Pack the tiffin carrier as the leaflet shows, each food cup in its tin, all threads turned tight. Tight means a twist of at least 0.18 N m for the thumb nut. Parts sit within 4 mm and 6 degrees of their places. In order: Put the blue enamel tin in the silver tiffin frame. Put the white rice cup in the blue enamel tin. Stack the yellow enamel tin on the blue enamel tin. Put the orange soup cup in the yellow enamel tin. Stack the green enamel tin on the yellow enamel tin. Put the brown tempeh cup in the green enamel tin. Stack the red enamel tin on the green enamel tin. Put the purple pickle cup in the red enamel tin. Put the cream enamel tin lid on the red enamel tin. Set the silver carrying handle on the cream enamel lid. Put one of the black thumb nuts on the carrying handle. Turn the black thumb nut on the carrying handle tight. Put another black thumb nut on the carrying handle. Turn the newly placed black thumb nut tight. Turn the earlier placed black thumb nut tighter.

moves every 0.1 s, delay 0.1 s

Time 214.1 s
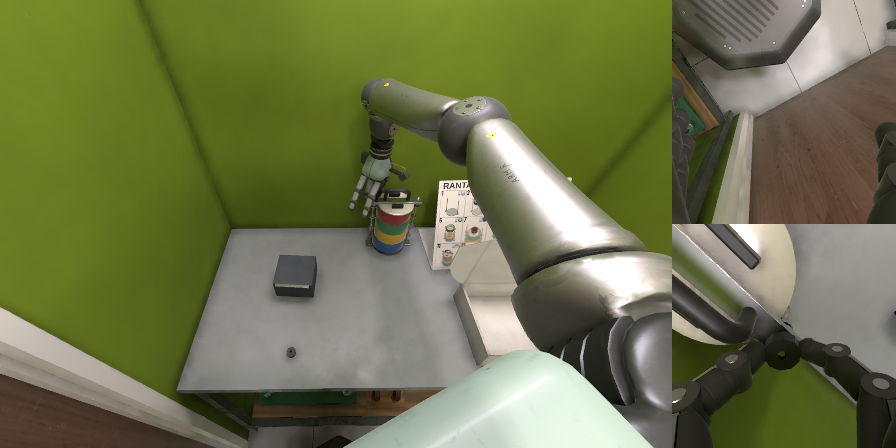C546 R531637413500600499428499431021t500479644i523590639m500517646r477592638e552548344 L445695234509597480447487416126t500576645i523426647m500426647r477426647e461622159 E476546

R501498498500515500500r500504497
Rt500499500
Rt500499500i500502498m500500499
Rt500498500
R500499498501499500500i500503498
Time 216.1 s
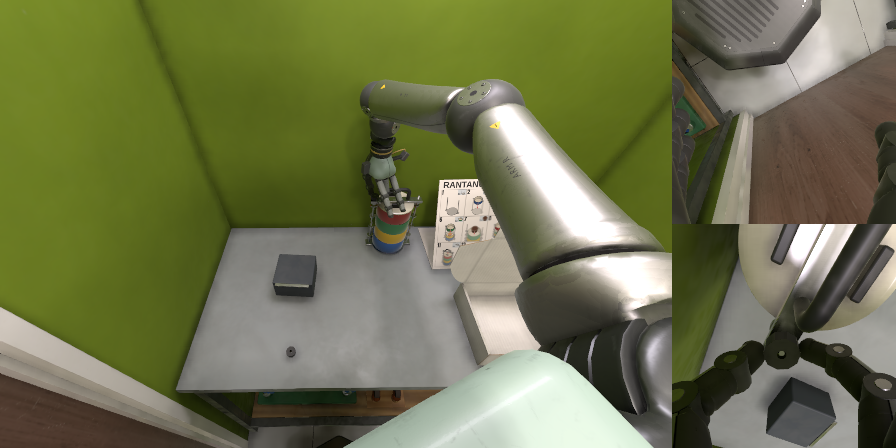C546 R531636413500600499547499412020t500479644i523598634m500517645r477598633e554543344 L445695234509597480447487416126t500576645i523426647m500426647r477426647e461622159 E476546

R500499499501537500500i500493505m500488496r500494505
R500499499500541500500i500497502r500493505
R500499498500542500500t500508498r500493504
R500499498500542500500i500501499r500493504
R500499498500541500500t500506498m500491497
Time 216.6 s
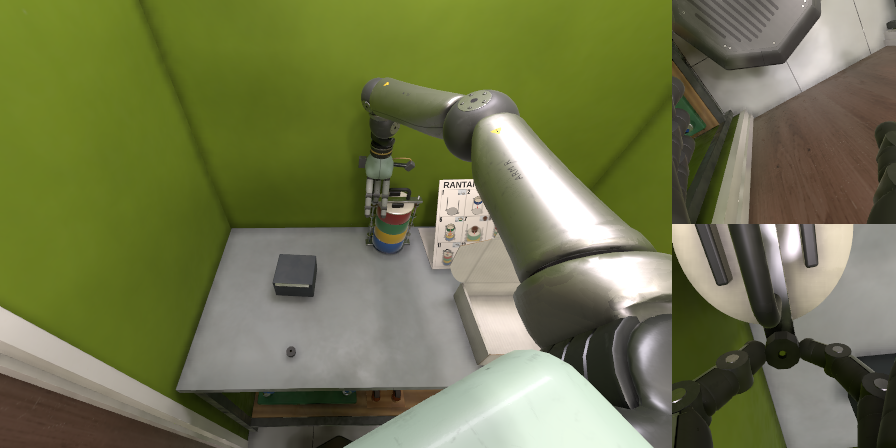C546 R531636413500600500475500403020t500479644i523586642m500517645r477588640e554547344 L445695234509597480447488416126t500576645i523426647m500426647r477426647e461622159 E476546

R500499498500535500500t500502499i500501499m500497499r500502499e497501500
R500499498500525500500t500499500m500501500r500504498
R501499498500509500500
R500499498500492500500t500499500
R500499498500476500500t500499500i500505497m500501500
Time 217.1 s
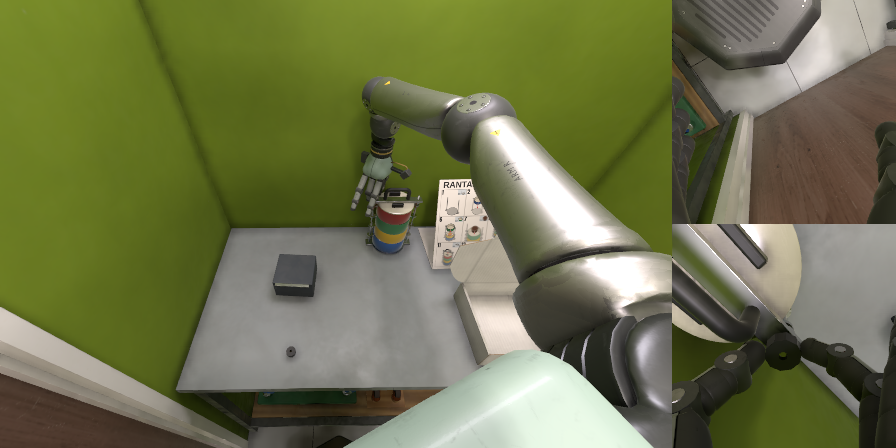C546 R531636413500600499447499415023t500478644i523583644m500519646r477591638e553547344 L445695234509597480447488416126t500576645i523426647m500426647r477426647e461622159 E476546

R500498498500464500500t500498500i500506496m500501500r500501499
R500498498501458500500m500501500
R499499498501457500500
R500499498500458500500
R499499498500459500500t500501501i500519486m500500501r500511491
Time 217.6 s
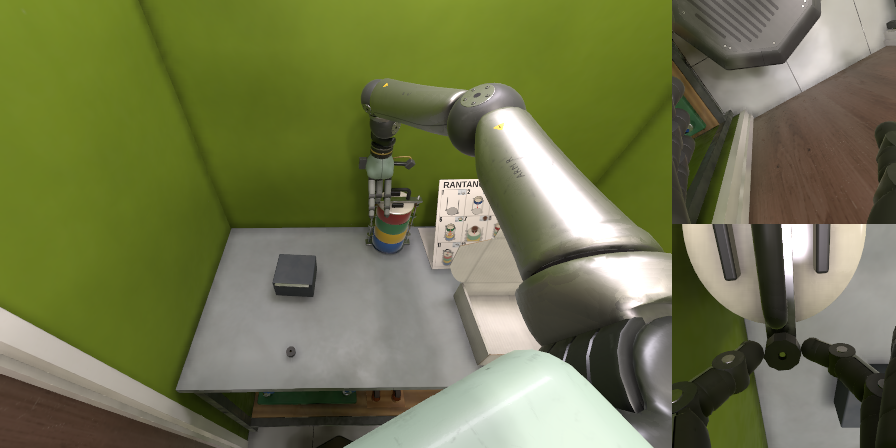C546 R531636413500600500518500402026t500476644i523584643m500520646r477592638e554543344 L445695234509597480447487416126t500576645i523426647m500426647r477426647e461622159 E476546

R499498499500466500500t500504501m500498501
R500498499500475500500r500509493e496501500
R500499498500491500500t500501499i500507494m500497499
R500500498500508500500t500504498i500501499m500492497r500498502
R500499498500525500500t500507497i500495504m500488495r500494505
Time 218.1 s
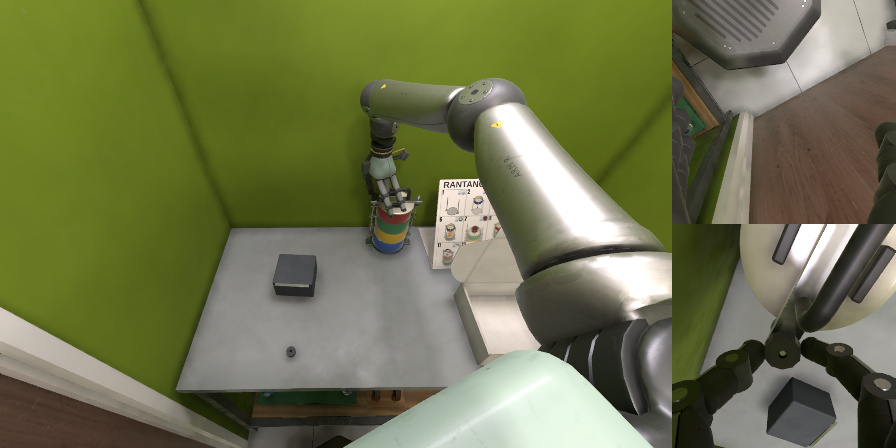C546 R531636413500600499547499412023t500478645i523602630m500518646r477602629e554543344 L445695234509597480447487416126t500576645i523426647m500426647r477426647e461622159 E476546

R500499498500536500500t500508497i500493506r500494505
R500499498501542500500t500507498i500494505m500491497r500494505
R500498498501542500500i500494505m500489496r500494505
R500498498500542500500t500508498i500493505r500493505
R500499498500541500500t500506498i500496503m500491497r500496503e493505499
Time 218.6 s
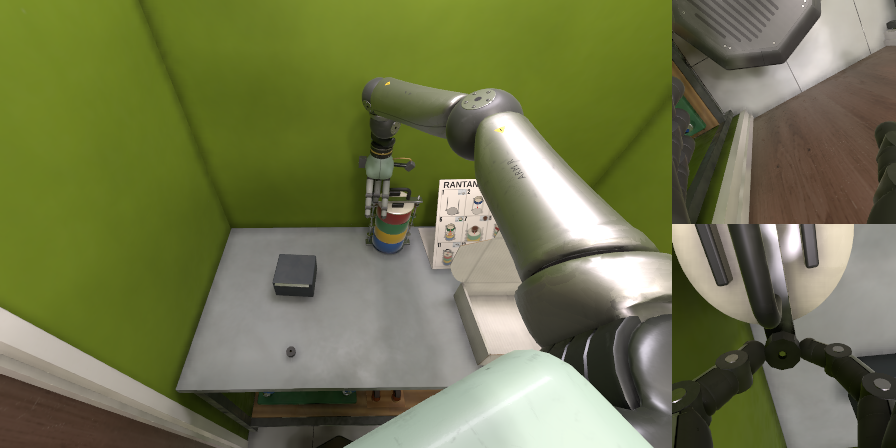C546 R531636413500600500475500403021t500479645i523593637m500517646r477593637e554547344 L445695234509597480447487416126t500576645i523426647m500426647r477426647e461622159 E476546

R500499498500535500500t500502499i500501499m500497499r500501499 Le500500502
R500499498500526500500t500499500i500504497m500501500r500505496e498498500
R500498498500514500500
R500497498t500499500i500504497r500503498
R500499498500501500500t500499500m500501500
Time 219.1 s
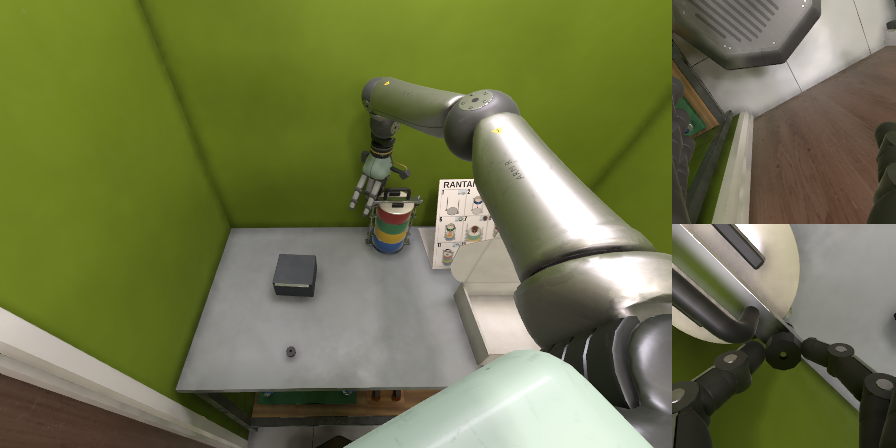C546 R531636413500600500439500420024t500477645i523593637m500519646r477596635e554546344 L445695234509597480447488416126t500576645i523426647m500426647r477426647e461622159 E476546

Rt500498500
hold
R500498498t500499500
R500491498t500501500
R499483497t500499500i500503498m500502500r500502499
R496472492500499500500t500496500i500505496m500506500r500504497
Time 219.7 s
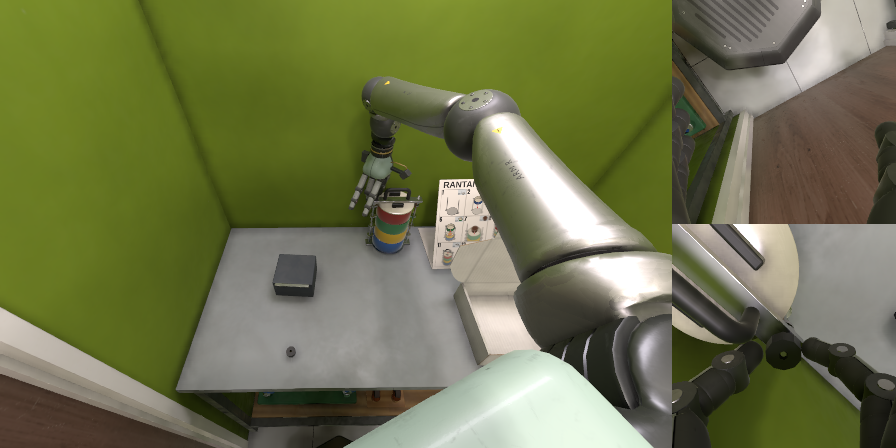C546 R531634413500600500439500421027t500476645i523595636m500520646r477596635e554544344 L445695234509597480447487416126t500576645i523426647m500426647r477426647e461622159 E476546

R492468485500498500500t500493500m500508500e511475497
R484482473500495500500i500505495r500504496e520479496
R478502462500491500500r500504497e525486495
R475515458500490500500i500503497e520493496
R476521459500490500500m500501500
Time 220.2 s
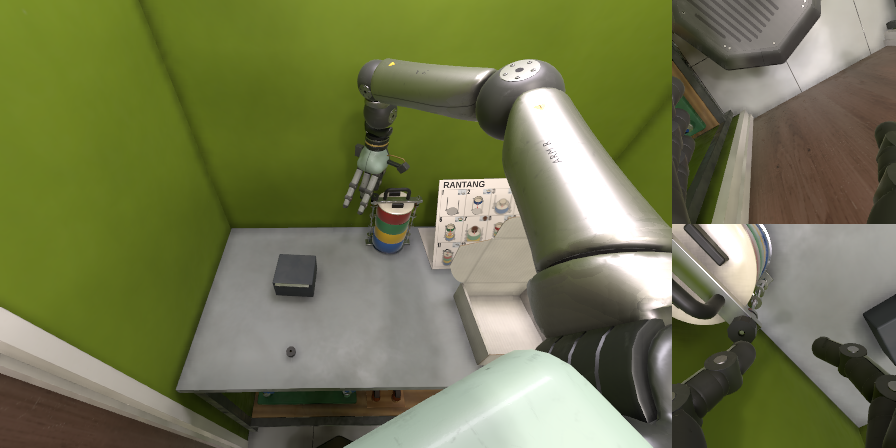C546 R523627401500600500447500415041t500470645i523598633m500528646r477601631e565535342 L445695234509597480447487416126t500576645i523426647m500426647r477426647e461622160 E476546

R475524460499491500500r500501499
R475523460499491500500
R475522460500491500500
R476523460500491500500
R477522460500491501500
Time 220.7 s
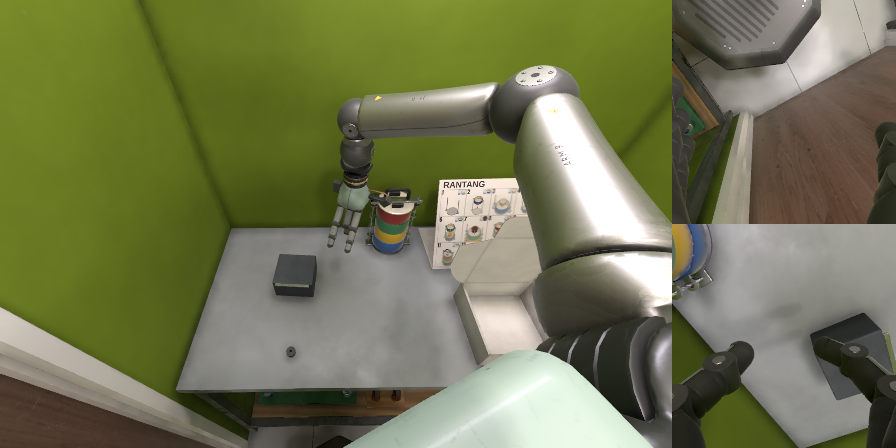C546 R510640379501600500462500407042t500469645i523599633m500529646r477602629e567540343 L445695234509597480447487416126t500576645i523426647m500426647r477426647e461622160 E476546

R476523460500491501500
R476523461500491500500
R476523461499491500500
R476523460499491500500
R476522461500492500500
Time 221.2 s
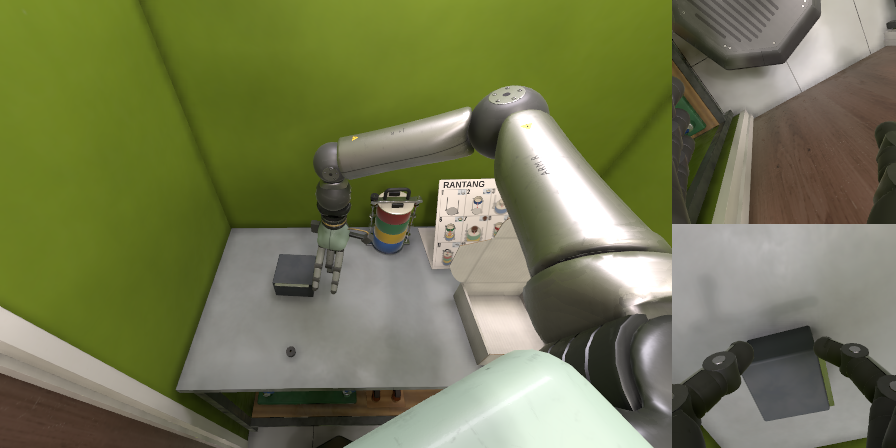C546 R497653358501600500479500402042t500469645i523599633m500529646r477602629e559547344 L445695234509597480447487416126t500576645i523426647m500426647r477426647e461622160 E476546

R476522460500491501500
R476523460500491501500
R476523461500491500500
R476523461500491500500
R477523461500491500500e468516496
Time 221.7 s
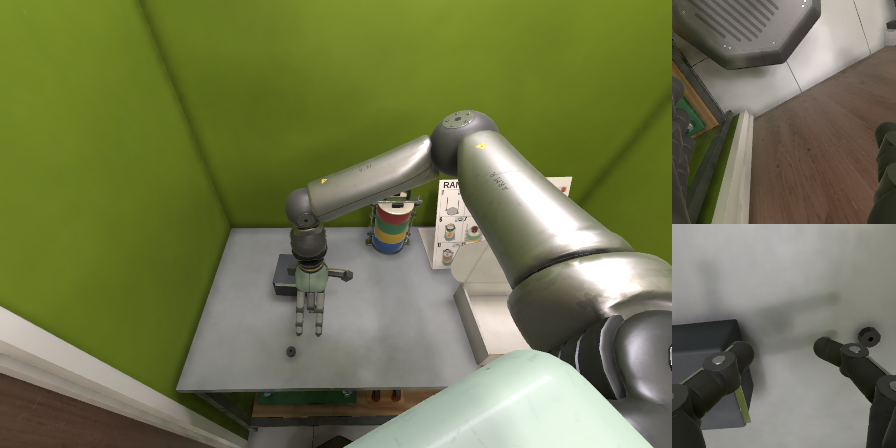C546 R484666337500600499495499400042t500469645i523599633m500529646r477602629e545557344 L445695234509597480447488416126t500576645i523426647m500426647r477426647e461622160 E476546

R477523461500492500500e466516494
R478521463500492500500e467518492
R481518467500492500500e473516492
R486514475500494501500e479511493
R491510484500497501500e486507495
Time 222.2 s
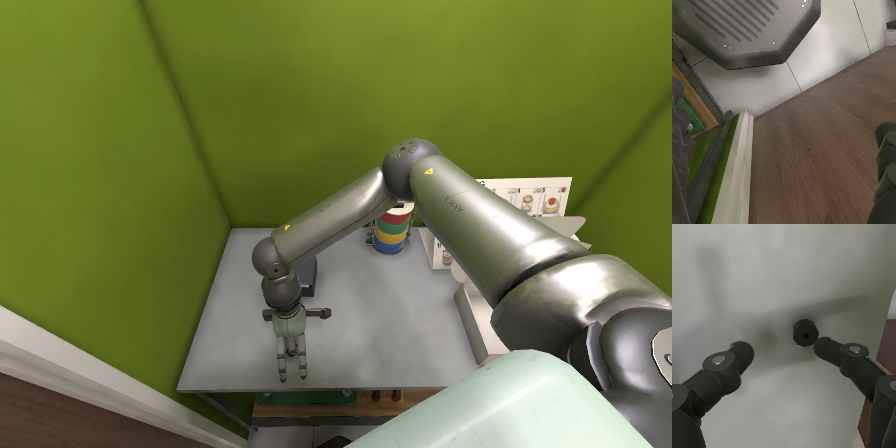C546 R473678318501600499511499401042t500469645i523599633m500529646r477602629e529565341 L445695234510597480447488416126t500576645i523426647m500426647r477426647e462622160 E476546

R496504492e493505497
hold
hold
hold
R500499499500499500500
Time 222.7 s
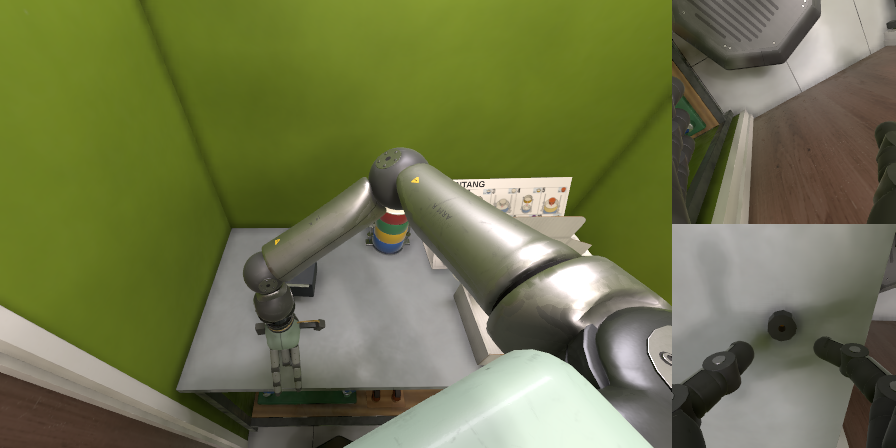C546 R471679315500600499512499401042t500469645i523599633m500529646r477602629e527566340 L445695234510597480447488416126t500576645i523426647m500426647r477426647e462622160 E476546

hold
R501502500t500503500m500497500
R501508500m500496500r500499501
R501514500t500501500m500499500r500501500
R501518500t500501500m500499500
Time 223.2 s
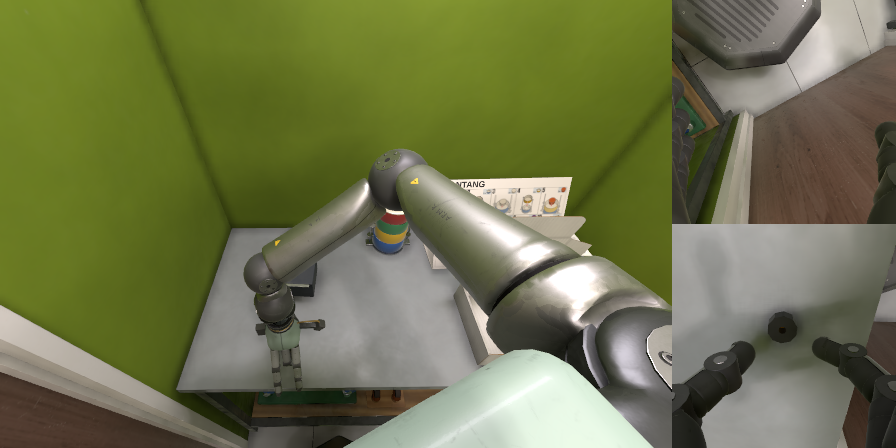C546 R471682315500600499513499401037t500471645i523599633m500526646r477602629e526568339 L445695234510597480447488416126t500576645i523426647m500426647r477426647e462622160 E476546

R500517500t500504499i500503498m500494499r500498502
R501514500t500501500i500504496m500500501r500499500
R501508500m500501500
Rr500502498
Rr500504496
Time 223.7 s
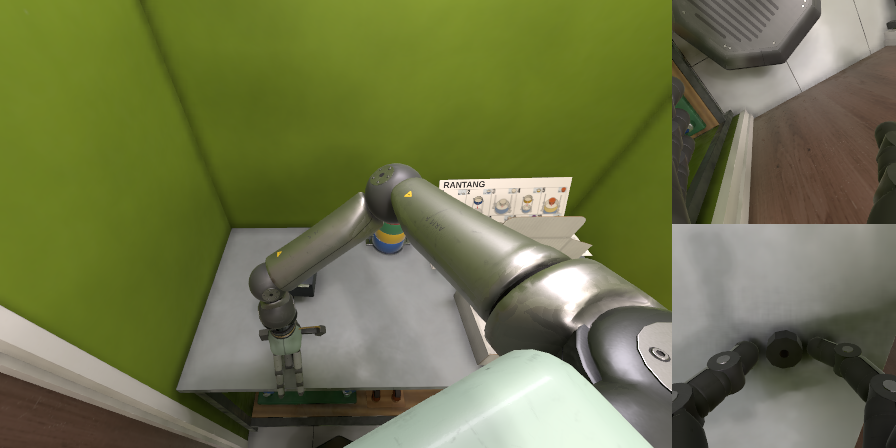C546 R471689315500600499513499401035t500473645i523602630m500525647r477599632e526573338 L445695234510597480447488416126t500576645i523426647m500426647r477426647e462622160 E476546

Rt500501500m500498500r500504497
Rt500505500m500495500
Rt500504500
Rt500504500m500496500
Rt500504500m500496500
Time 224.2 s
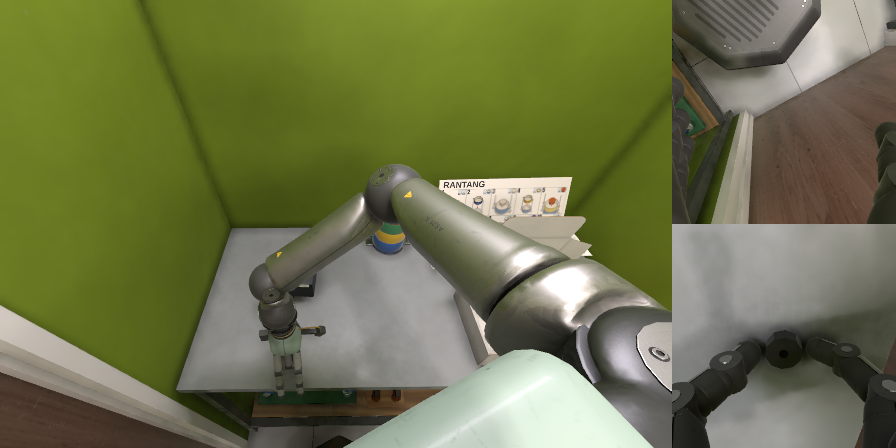C546 R471689315500600499513499401028t500476645i523603629m500522646r477602629e526572338 L445695234510597480447488416126t500576645i523426647m500426647r477426647e462622160 E476546

Rt500504500m500496500
Rt500504500m500496500
Rt500501500m500498500
Rt500503499i500498502m500493498r500498502
Rt500507497i500495504m500488495r500494505
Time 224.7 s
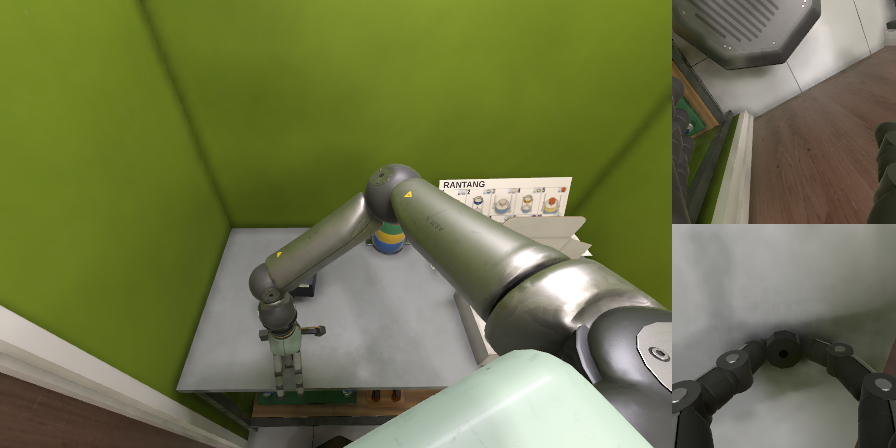C546 R471689315500600499513499401023t500479645i523603629m500519647r477603629e526572338 L445695234510597480447488416126t500576645i523426647m500426647r477426647e462622160 E476546

Rt500508497i500494505m500486495
Rt500510497i500494505m500486495r500494505
Ri500494505r500494505
Ri500493505r500494505
Rt500509497i500493504r500493505
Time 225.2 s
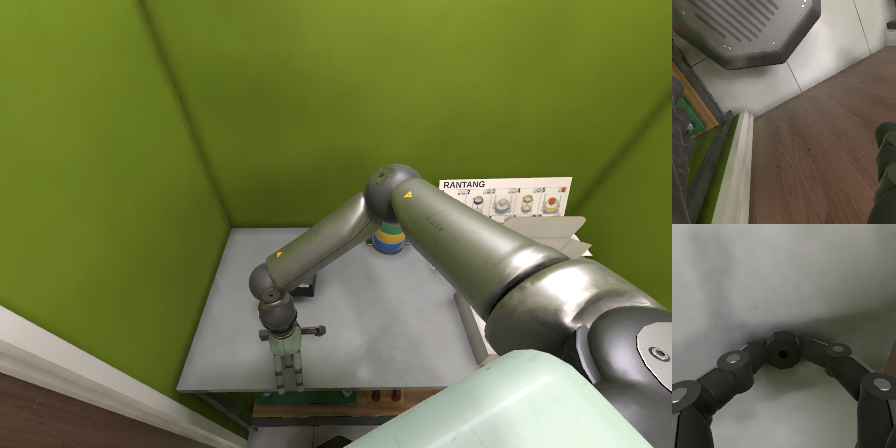C546 R471689315500600499513499401020t500480644i523595635m500517646r477595636e526572338 L445695234510597480447488416126t500576645i523426647m500426647r477426647e462622160 E476546

Ri500493504
Ri500493504
R501500500i500494504r500497502
R501500501i500494503
Ri500494503
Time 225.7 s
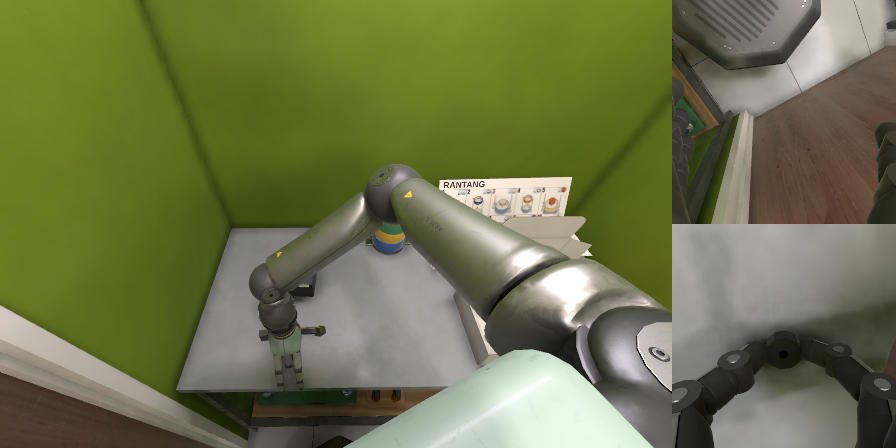C546 R471689315500600499513499401020t500480644i523585642m500518646r477588640e526573338 L445695234510597480447488416126t500576645i523426647m500426647r477426647e462622160 E476546

Ri500494503
hold
hold
R501492499
R502482500
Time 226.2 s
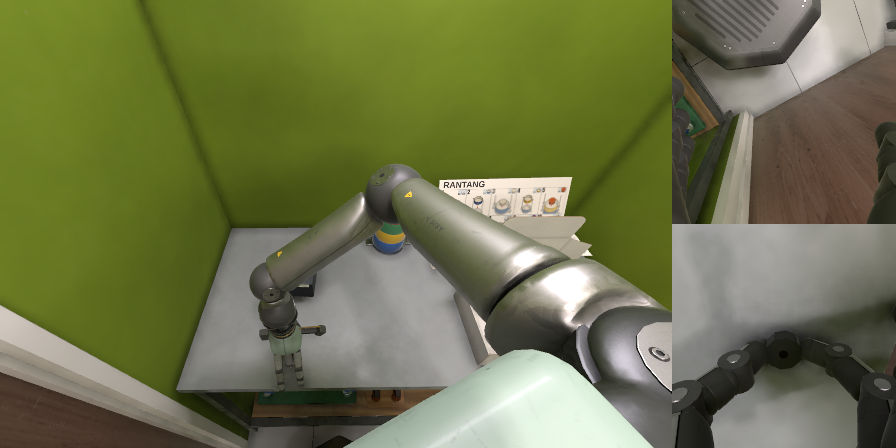C546 R471689316500600499513499401020t500480644i523578645m500518646r477587641e526572338 L445695234510597480447488416126t500576645i523426647m500426647r477426647e462622160 E476546

R504469502
R508460507500499500500
R516459515500496500500
R525463523500494500500e529466510
R531470530500493500500e535470509
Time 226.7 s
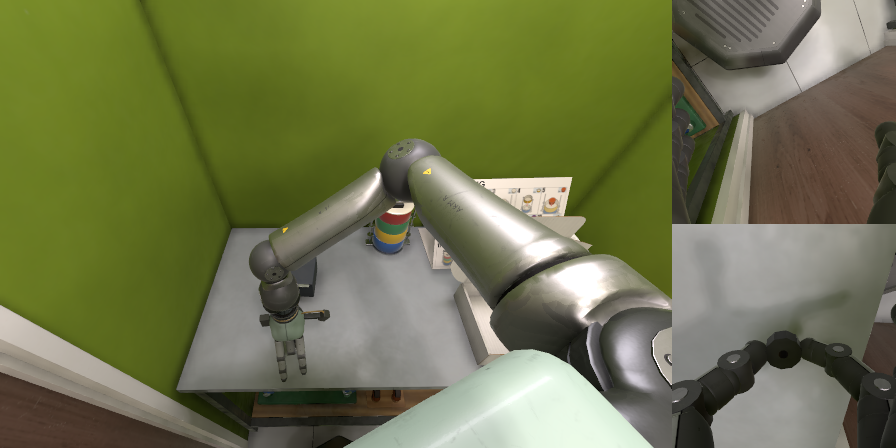C546 R476671321500600500517500401020t500480644i523578645m500518646r477587641e537558343 L445695234510597480447488416126t500576645i523426647m500426647r477426647e462622160 E476546

R534476534499492500500 Le500501501
R536479535499492499500
R535479535500493499500
R535481533500493500500
R535480534500492500500
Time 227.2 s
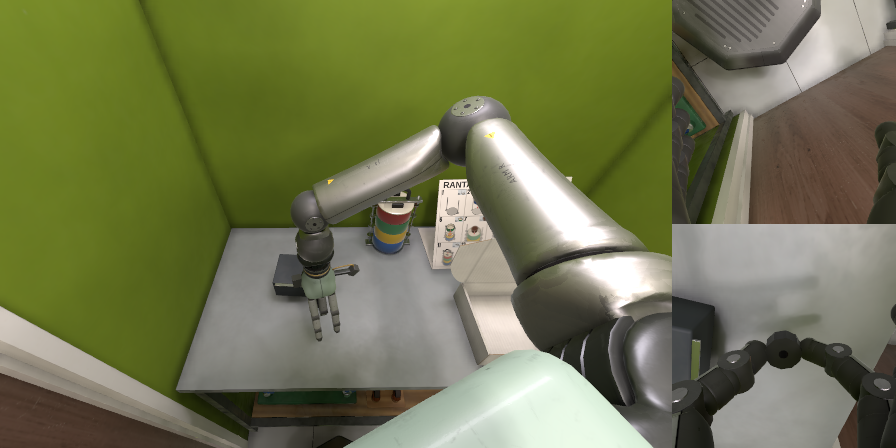C546 R494659339500600499530499405020t500480644i523578645m500518646r477587641e558546344 L445695234510597480447487416126t500576645i523426647m500426647r477426647e461622160 E476546

R535480535500492500500
R534480535501492500500
R534480535501493500500
R535479535500493499500e524485492
R535479534500492499500e520486492
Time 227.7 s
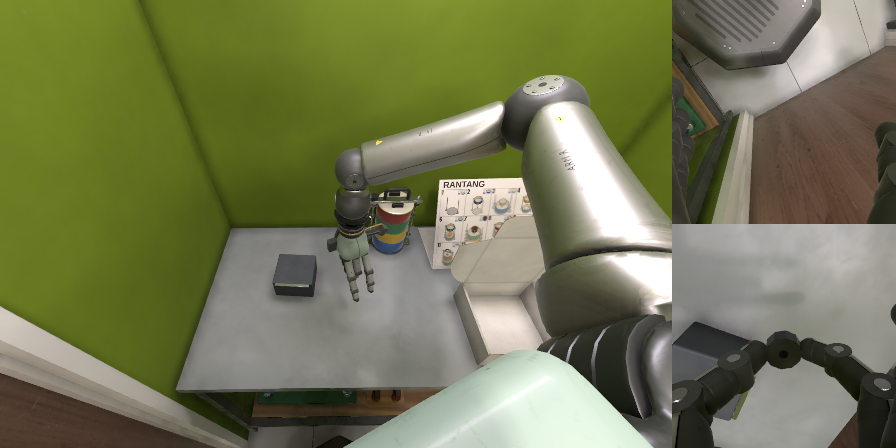C546 R513648359500600499544500410020t500480644i523578645m500518646r477587641e576538340 L445695234509597480447488416126t500576645i523426647m500426647r477426647e461622160 E476546

R534479534500492500500e519488492
R534480534500492500500e516492493
R534480535501492500500e515499494
R535479535501493500500e512499495
R534479534500493499500e506497497
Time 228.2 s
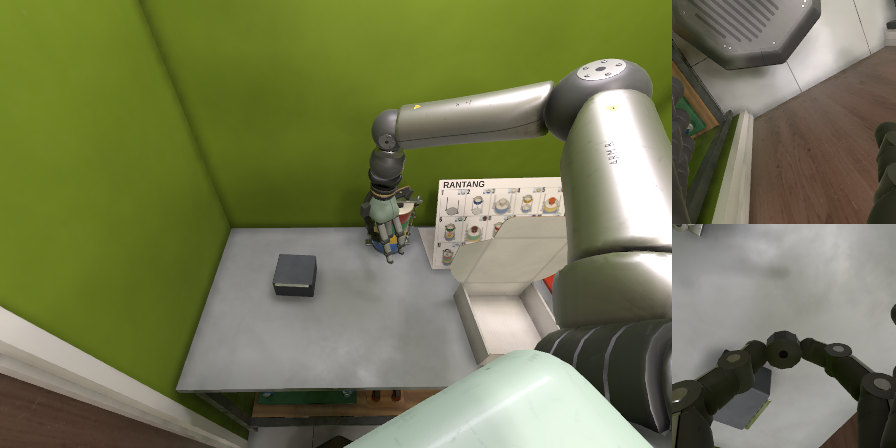C546 R532637379500600499557500418020t500480644i523578645m500518646r477587641e585535336 L445695234509597480447488416126t500576645i523426647m500426647r477426647e461622160 E476546

R534479534500492499500e501493498
R533480534501492500500
R533479534501492500500
R534479534500492499500
R535480535500492499500
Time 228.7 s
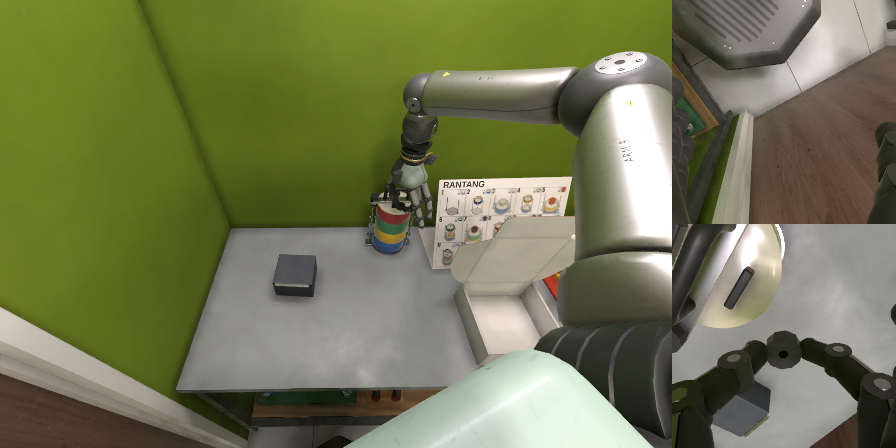C546 R551627398500600499568500427020t500480644i523578645m500518646r477587641e583532337 L445695234509597480447487416126t500576645i523426647m500426647r477426647e461622160 E476546

R533485534501493500500
R527502528501494500500
R520519520501495499500
R511524510
R503519502
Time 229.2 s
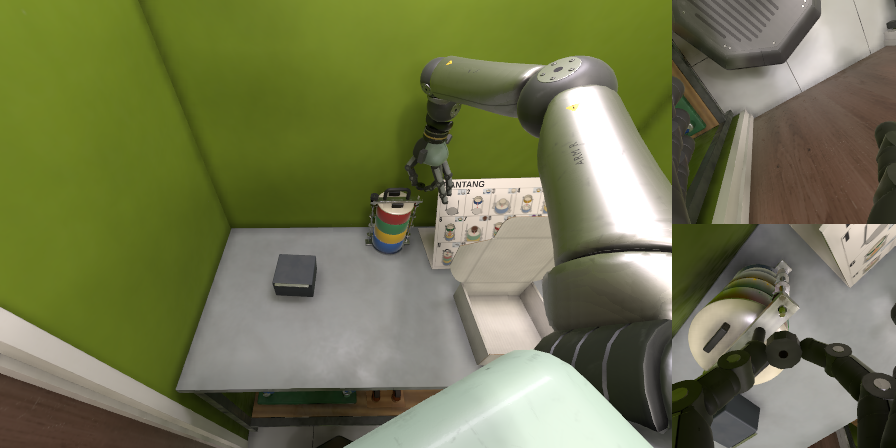C546 R565628413500600499576499435020t500480644i523578645m500518646r477587641e573538341 L445695234509597480447487416126t500576645i523426647m500426647r477426647e461622159 E476546

R500509498
hold
hold
hold
hold
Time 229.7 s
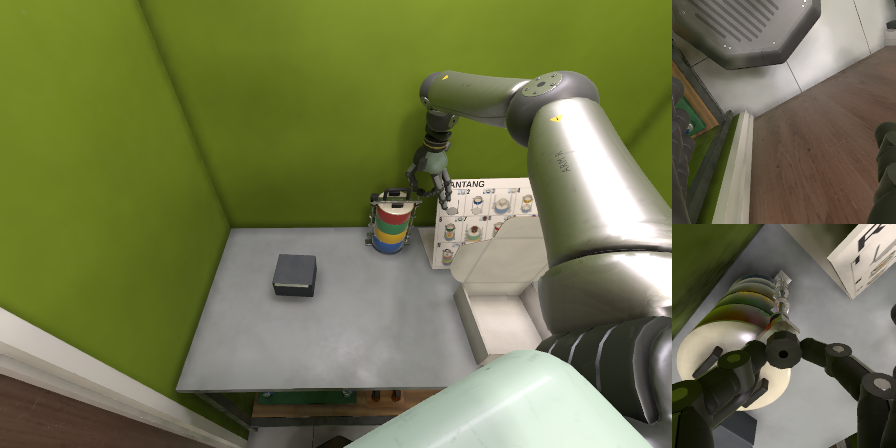C546 R566632414500600500576500435020t500480644i523578645m500518646r477587641e573539341 L445695234509597480447487416126t500576645i523426647m500426647r477426647e461622160 E476546

R499499499
hold
R498498498
R497498498
R498499498
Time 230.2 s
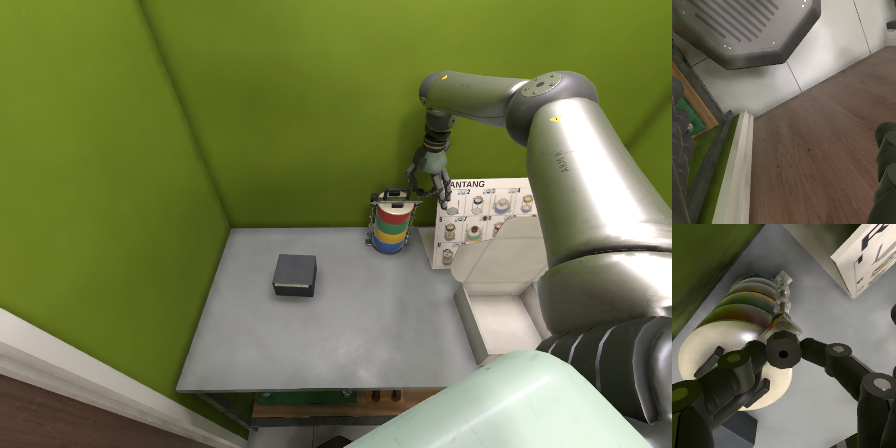C546 R565632414500600500576500435020t500480644i523578645m500518646r477587641e573539341 L445695234509597480447487416126t500576645i523426647m500426647r477426647e461622160 E476546

R499502498
R500504499
R500506499
R499507498e498512502
R499505498e499511502
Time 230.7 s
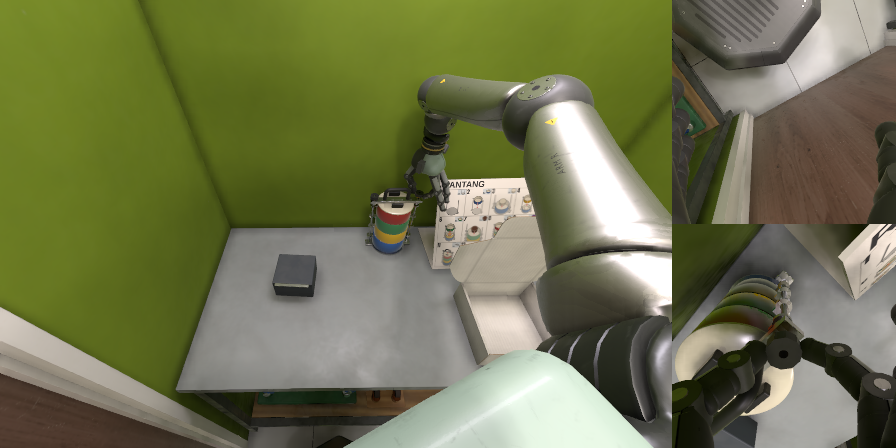C546 R565635414501600500576499435020t500480644i523578645m500518646r477587641e573542342 L445695234509597480447487416126t500576645i523426647m500426647r477426647e461622160 E476546

Re499505501
hold
hold
hold
R499499499500505501500
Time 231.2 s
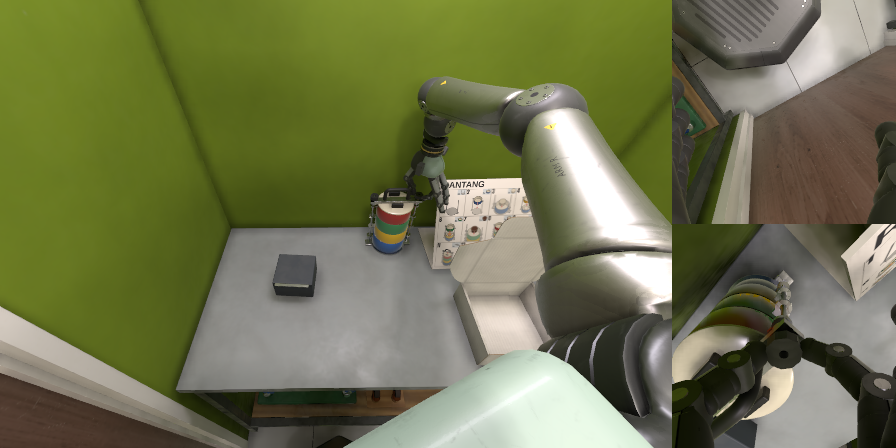C546 R565636414500600500576499435020t500480644i523578645m500518646r477587641e573543342 L445695234509597480447487416126t500576645i523426647m500426647r477426647e461622160 E476546

R499498499500513501500
R499498499500528500500t500507498m500487496
R499499499500542500500
R499498499500548500500
R499498499500549500500m500488496
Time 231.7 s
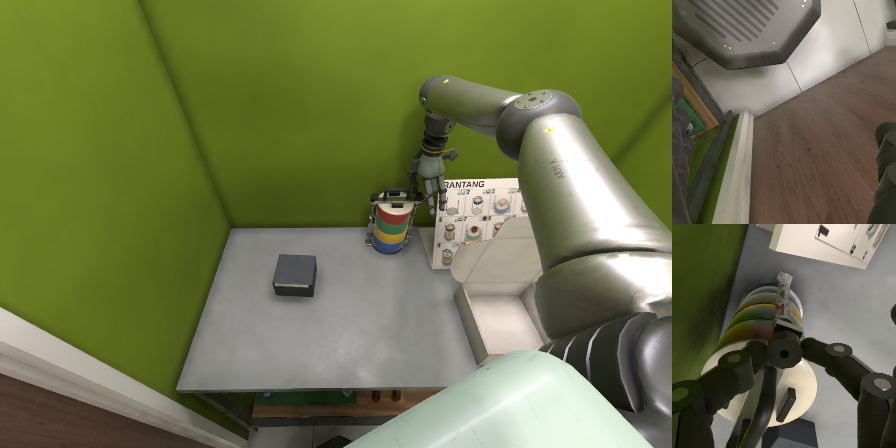C546 R565635414500600499528500404020t500480644i523578645m500518646r477587641e572546342 L445695234509597480447487416126t500576645i523426647m500426647r477426647e461622160 E476546

R499499499500549500500t500506498e496503500
R499499499500549500500
R499498499500549499500m500489496e496502502
R499499499500547500500t500504499m500492498
R499498499500539500500t500501499m500497499e498500501
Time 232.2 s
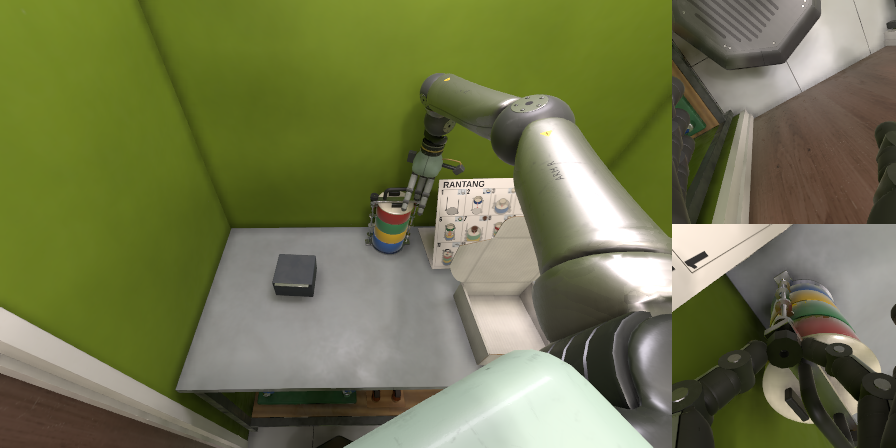C546 R565635414500600499442499419020t500480644i523578645m500518647r477587641e571547343 L445695234509597480447488416126t500576645i523426647m500426647r477426647e461622160 E476546

R500499498500527500500t500499500m500501500
R499499498500509500500
R499499498500492500500t500499500m500501500
R500498498501473500500t500499500
R500498498501458500500t500497500m500502500
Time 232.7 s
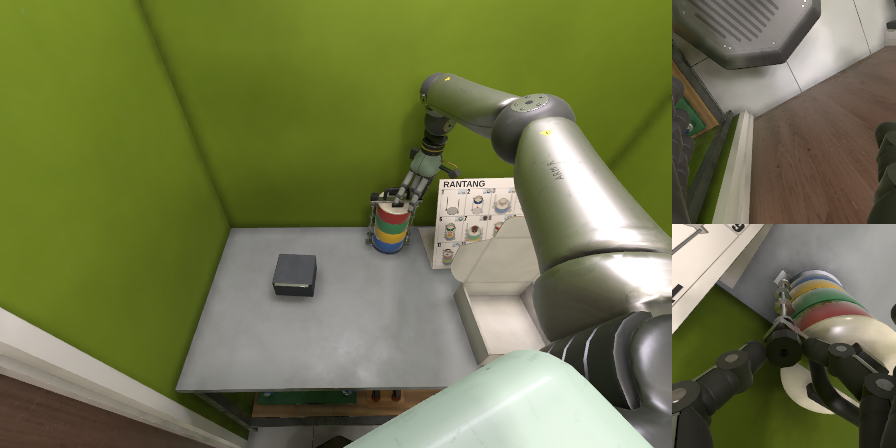C546 R565635414500600500438500421024t500478645i523578645m500520647r477587641e572546342 L445695234509597480447487416126t500576645i523426647m500426647r477426647e461622159 E476546

R500498498500452500500
R499499498500451500500t500499500
R499499498501452500500i500503499m500501500r500502499
R500499498501451500500t500499500i500513493r500508494
R500498498500452500500i500516491r500507495e497499501
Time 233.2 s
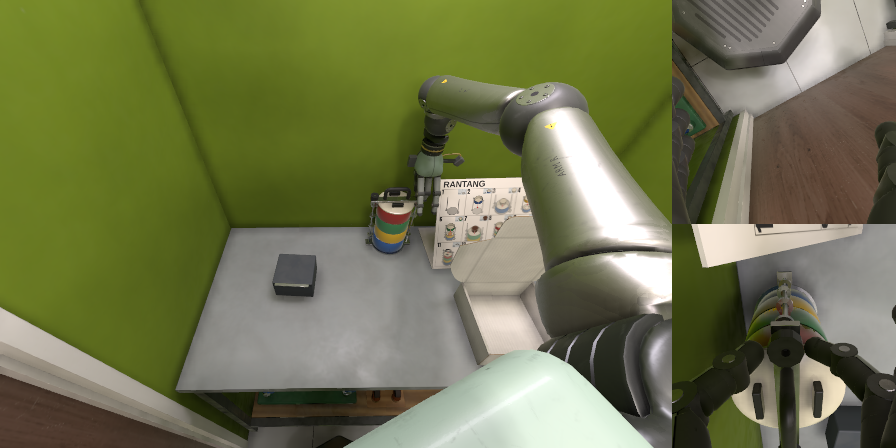C546 R565635414500600500524500403028t500477645i523582643m500522647r477590640e573542341 L445695234509597480447487416126t500576645i523426647m500426647r477426647e461622159 E476546

R499498498500453500500t500501501i500521486m500497500r500513489
R499499498500461500500t500504501m500495500e497501501
R500499498500473500500t500505500
R500499498500491500500t500502499m500495498r500506494e497505501
R500499499501508500500t500504498i500499501m500491497r500503497
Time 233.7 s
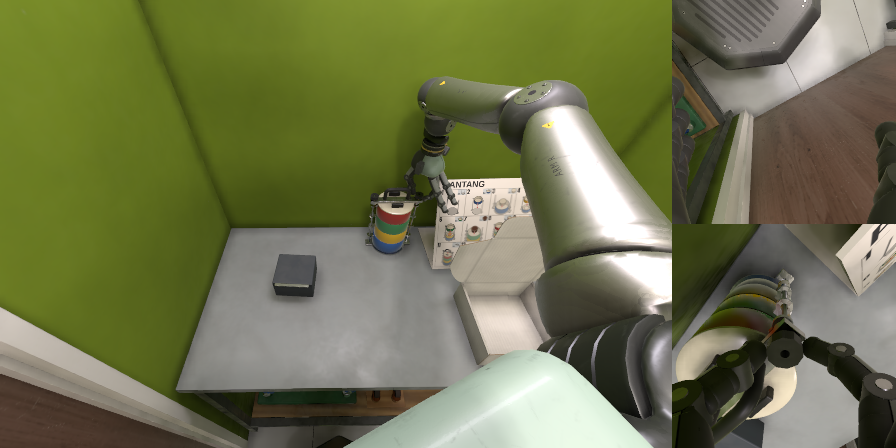C546 R565635414500600499574500432024t500479645i523602630m500520647r477598634e572543342 L445695234509597480447487416126t500576645i523426647m500426647r477426647e461622160 E476546

R500499499501528500500t500503498i500495504m500492497r500499500
R499498499500542500500t500505498i500492506m500490496r500497502
R498499499500548500500t500506498i500493505m500487495r500496503
R498498498500549500500t500506498i500494505m500487495r500498502
R498498498500549500500t500507498i500493504m500486495r500499501
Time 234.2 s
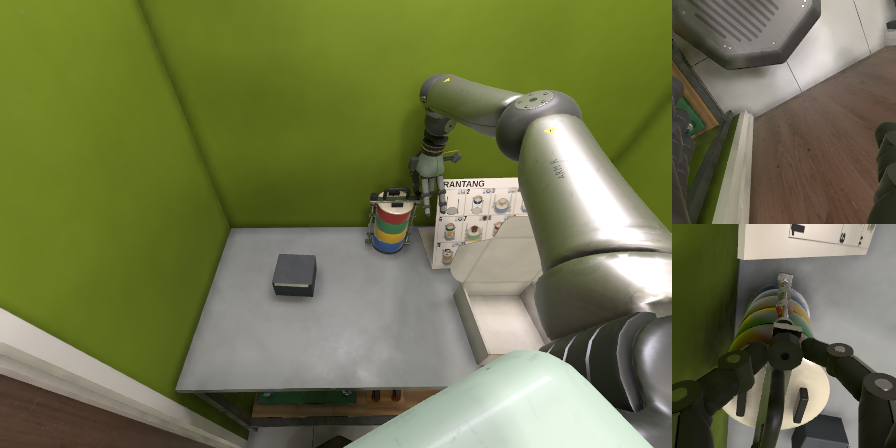C546 R565635414500600500510500400020t500480644i523594636m500518646r477590639e573546342 L445695234509597480447487416126t500576645i523426647m500426647r477426647e461622160 E476546

R498498499500549500500i500493504e495503501
R498498499500548500500i500493504m500486495r500499501
R498498499500546500500t500505499m500489497e495501501
R499499498500539500500t500502499i500501500m500496499r500499500
R498498499500526500500t500499500i500503498m500501500r500501499e496497500
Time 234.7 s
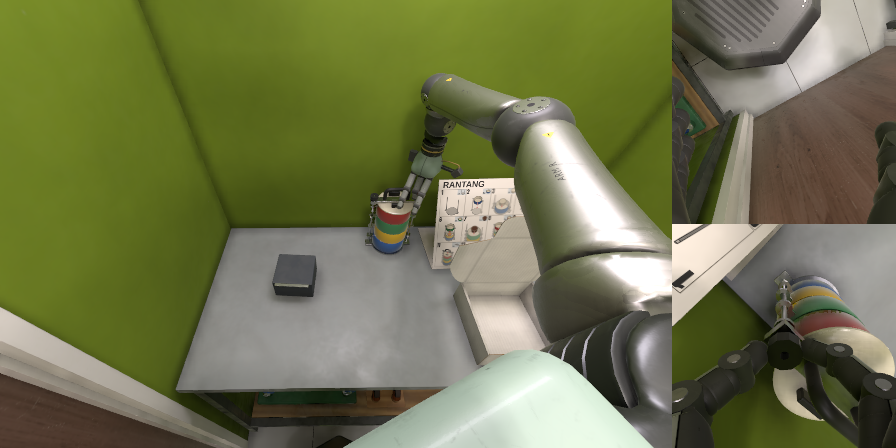C546 R565636414500600500431500427021t500480644i523586641m500518646r477589640e572548342 L445695234509597480447487416126t500576645i523426647m500426647r477426647e461622160 E476546

R499499499500509500500
R499498499500492500500t500499500m500501500r500501500
R499498498500473500500t500499500m500501500r500501500
R499498498500458500500t500498500i500501500m500502500
R500499497500452500500
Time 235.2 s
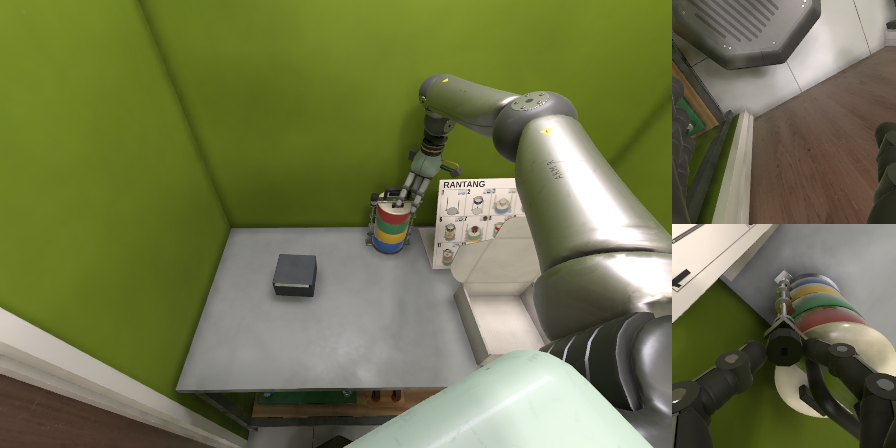C546 R565635414500600499453499412025t500478644i523590639m500521647r477591639e571545342 L445695234509597480447487416126t500576645i523426647m500426647r477426647e461622159 E476546

R500499497501452500500
R500498498501452500500i500504497r500505497
R500499498500451500500t500499500i500508494r500509493e498500501
R499499499500451500500i500510493m500501500
R499499499500453500500t500500501i500509492m500498500r500510492e497501501
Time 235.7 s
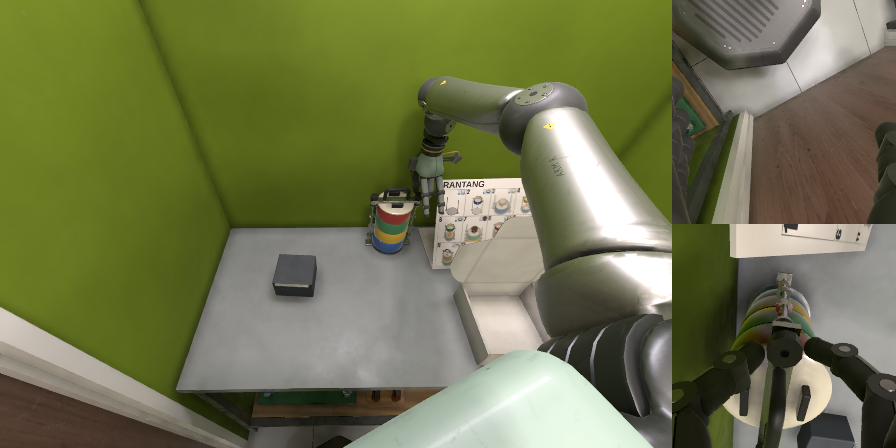C546 R565636414500600499541499409028t500477644i523597634m500522647r477596635e572543342 L445695234509597480447487416126t500576645i523426647m500426647r477426647e461622160 E476546

R499498499500461500500t500504501m500495500r500507494
R500498498500474500500e499502501
R500498498501491500500t500501499i500503497m500497499r500501499
R500499498500509500500t500503498i500502499m500492497r500499501
R499499499500527500500t500504497i500498502m500490496r500495504
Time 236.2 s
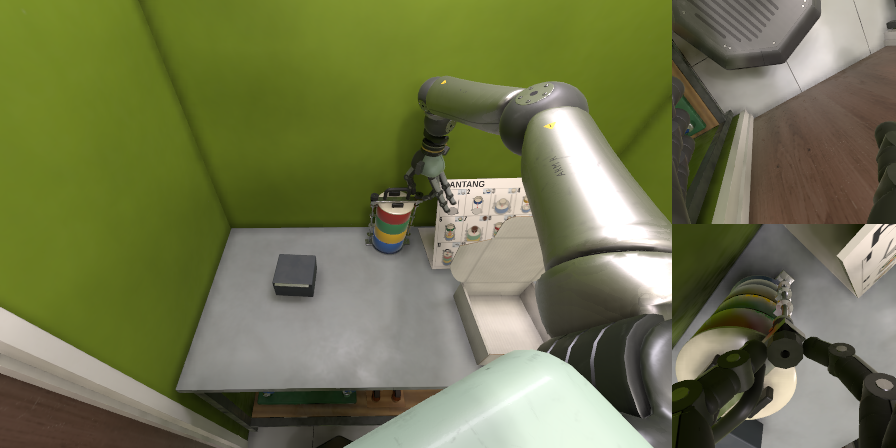C546 R565635414500600499569500428023t500479645i523598633m500520646r477601631e572543342 L445695234509597480447487416126t500576645i523426647m500426647r477426647e461622160 E476546

R499499499500541500500t500507497i500495504m500489496r500493506
R499499498500548500500i500493505m500488496r500493506
R499498498500550500500t500507498i500493505m500487495r500494505
R499498498500549500500r500494504
R498498498500549500500i500494504m500487496e498502501
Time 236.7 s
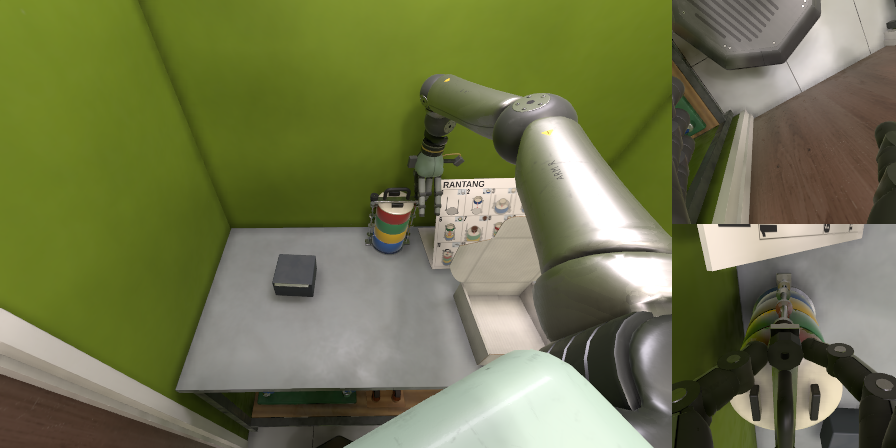C546 R565635414500600499491499400020t500481644i523591638m500519646r477591639e572547342 L445695234509597480447487416126t500576645i523426647m500426647r477426647e461622160 E476546

R498498498500549500500i500494504
R498498499500547500500t500505499i500497502m500490497r500498501e497501502
R499499498500539500500t500502499i500502499m500497499r500500501
R498498499500527500500t500500499i500504497m500501500r500501499
R499499499500514500500t500500499e497499501
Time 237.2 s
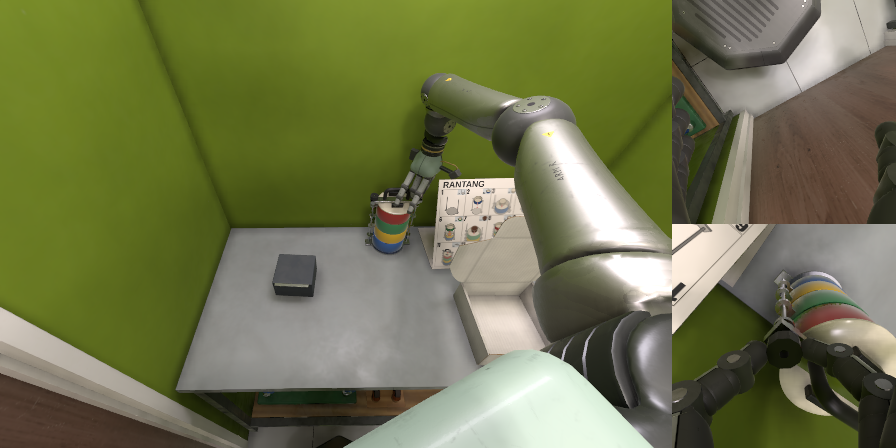C546 R565635414499600500425499434022t500480644i523590640m500519646r477590639e571548343 L445695234509597480447487416126t500576645i523426647m500426647r477426647e461622160 E476546

Rt500499500i500502499m500501500
Ri500501499m500501500
Rt500499500r500503498
Rr500503498
Ri500505497
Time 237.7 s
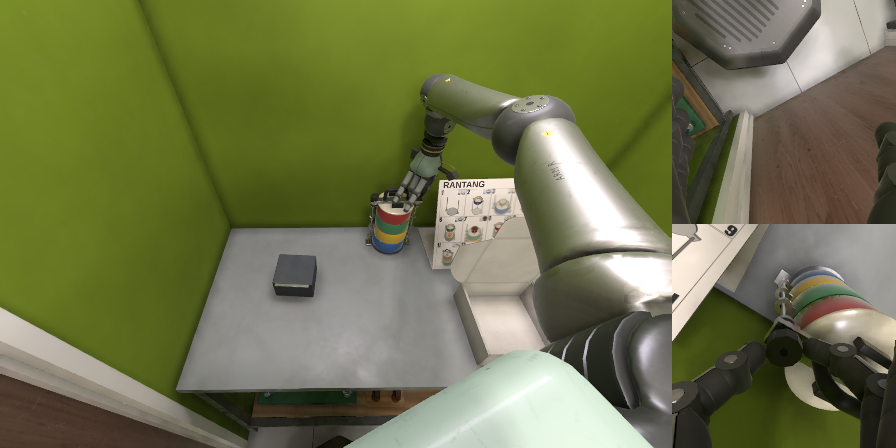C546 R565636414500600500422499437025t500478644i523585643m500521646r477585643e572547342 L445695234509597480447487416126t500576645i523426647m500426647r477426647e461622160 E476546

R499498497
Rt500499501i500507495m500501500r500507495
R499498497r500508495
Ri500504497r500507495
Ri500505496r500506496
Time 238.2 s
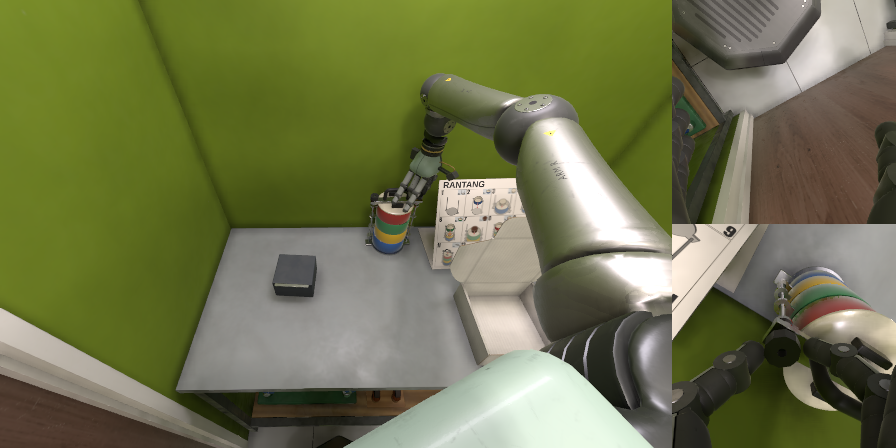C546 R565635414500600500423499437027t500477644i523588640m500521646r477589640e572547342 L445695234509597480447487416126t500576645i523426647m500426647r477426647e461622160 E476546

hold
R500499498500497500500r500504497
R501500498500492499500i500505496r500504497
R501500498500480499500r500504497
R500499498500465500500t500499500m500501500r500508494
